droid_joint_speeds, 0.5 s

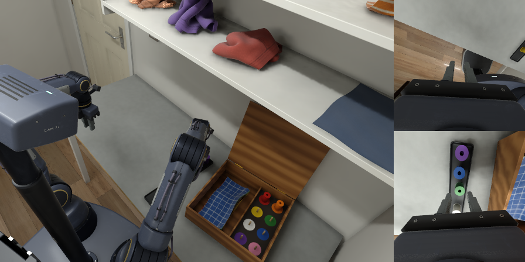R joints -22 48 -14 77 -11 60 25, 557 -110 890, 0 0 -100, -13 -99 0, 38. L joints -10 -1 -15 104 -21 76 0, 361 318 1042, 0 0 -100, 0 -100 0, 23. Torso joints 473. Base. Camera -142 -393 1835, 65 28 -70, 48 -87 10

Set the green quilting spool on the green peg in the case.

[0.00, 0.02, 0.00, 0.01, 0.00, -0.03, 0.01, 0.65, 0.00, 0.00, 0.00, 0.00, 0.00, 0.00, 0.00, 0.79, 0.000, 0.000, 0.000, 0.000]
